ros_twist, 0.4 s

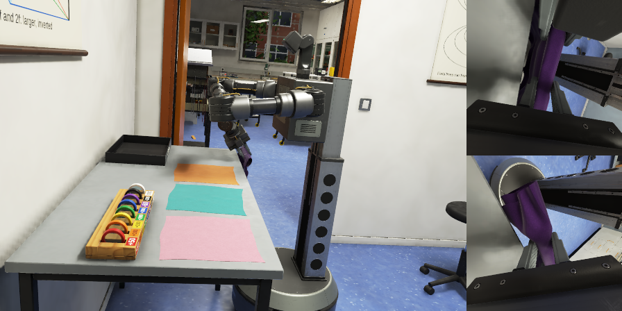R 284 -72 27, -56 22 -80, -82 0 57, 27. L 284 14 26, -56 -23 -80, -82 -1 58, 26. Base. Camera 546 1766 464, -11 -96 -25, -99 9 9

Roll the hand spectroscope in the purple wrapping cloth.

right_twist: {linear: {x: 0.061, y: -0.002, z: 0.013}, angular: {x: 0.01, y: -0.08, z: 0.00}}
right_gripper: {position: 0.022}
left_twist: {linear: {x: 0.063, y: -0.003, z: 0.016}, angular: {x: 0.00, y: -0.08, z: -0.01}}
left_gripper: {position: 0.022}
cmd_vel: {linear: {x: 0.000, y: 0.000}, angular: {z: 0.000}}
